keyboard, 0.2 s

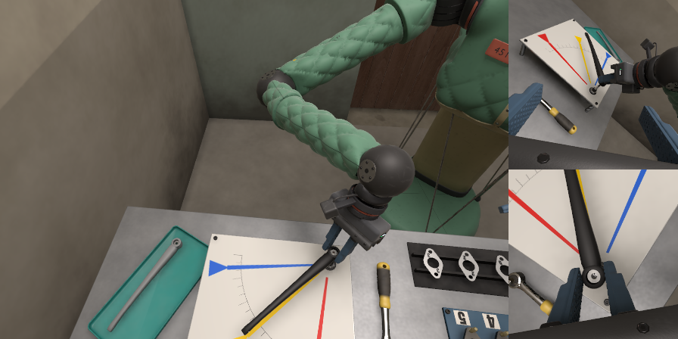R 129 607 247, -31 90 -29, -59 5 80, 25. L 377 450 180, -90 44 -3, -22 -37 90, 110. Camera 749, -5 79 61, 100 6 0

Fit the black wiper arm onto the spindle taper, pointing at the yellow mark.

R> a1 f4 x25
